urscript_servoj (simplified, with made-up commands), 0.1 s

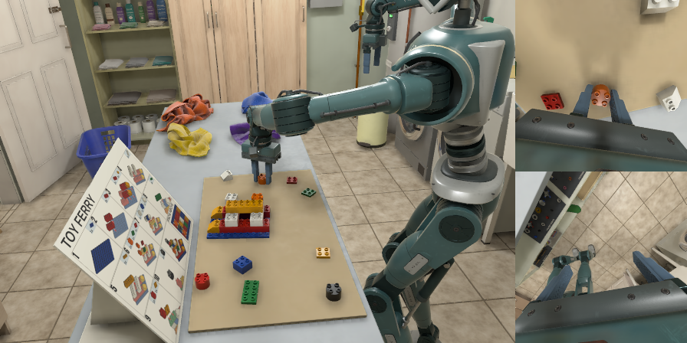R joints -12 117 20 122 -64 81 -142, 346 -333 249, 0 0 -100, 0 -100 0, 110. L joints 85 45 -106 91 -94 70 -39, 491 241 22, 1 -1 -100, 100 8 0, 31. Torso joints 431. Base. Camera -108 1189 644, 48 -74 -47, -85 -52 -5
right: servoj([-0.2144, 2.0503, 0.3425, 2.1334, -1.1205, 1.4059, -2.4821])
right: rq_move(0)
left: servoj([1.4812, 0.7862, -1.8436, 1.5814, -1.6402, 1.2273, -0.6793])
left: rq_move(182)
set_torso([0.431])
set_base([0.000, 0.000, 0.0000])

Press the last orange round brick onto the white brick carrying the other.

left: servoj([1.4829, 0.7864, -1.8427, 1.5826, -1.6394, 1.2299, -0.6790])
left: rq_move(210)
